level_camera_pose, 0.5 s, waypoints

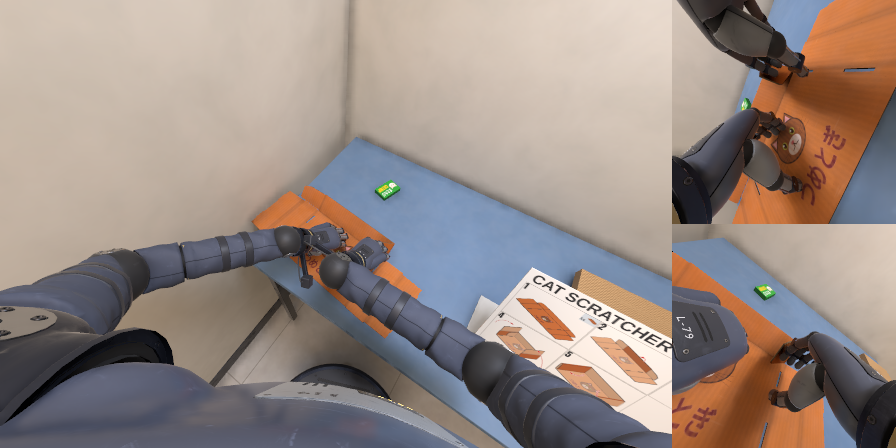R 77 709 337, 9 99 11, 66 -14 74, 49, tips 15 15 124, 21 79 125, 4 79 125, -13 79 122, -28 81 109. L -27 753 396, -7 96 29, -94 4 -34, 80, tips 12 2 124, 21 -93 125, 4 -93 125, -12 -95 122, -27 -95 107. Base. Head 12 57. Camera 770, 0 84 54, 100 0 0
R519677334509599511566486574049t500500500i500500500m500500500r500500500l500500500 L493688349493596529406504466080t500500500i500500500m500500500r500500500l500500500 B500500500 E500500

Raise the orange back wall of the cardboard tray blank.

R515676325508599510566487574049m500500501r500500499 L482680359495596529407506464054t503483500i500511500m500512500r500511500l500511502
